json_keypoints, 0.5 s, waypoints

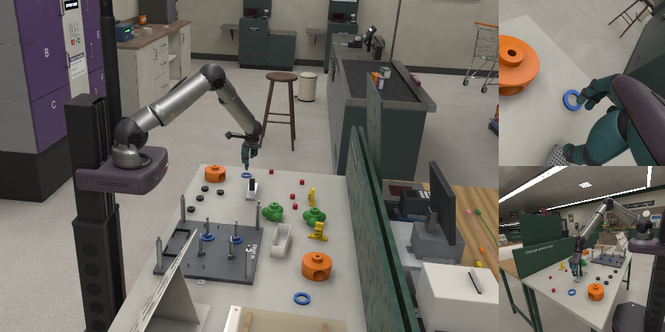R 410 470 102, 0 -1 -100, -21 98 -1, 59, tips 15 10 124, 24 83 125, 6 83 125, -10 40 66, -22 39 59. Base. Camera 647 -1485 964, -10 91 -40, 99 13 4
{"arm": {"points": [410.5, 470.7, 222.1, 418.8, 431.6, 102.3, 402.1, 508.3, 101.9], "thumb": [14.8, 9.9, 124.0], "index": [23.7, 83.5, 125.4], "middle": [6.0, 83.3, 125.2], "ring": [-10.0, 39.8, 65.8], "little": [-21.5, 38.7, 59.5]}, "base": [0.0, 0.0, 0.000]}

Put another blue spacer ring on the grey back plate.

{"arm": {"points": [403.4, 558.9, 169.4, 416.9, 522.2, 49.3, 390.0, 596.0, 49.5], "thumb": [14.6, 10.0, 124.0], "index": [23.1, 84.3, 125.4], "middle": [6.0, 83.4, 125.2], "ring": [-10.0, 39.8, 65.4], "little": [-21.0, 39.3, 59.1]}}
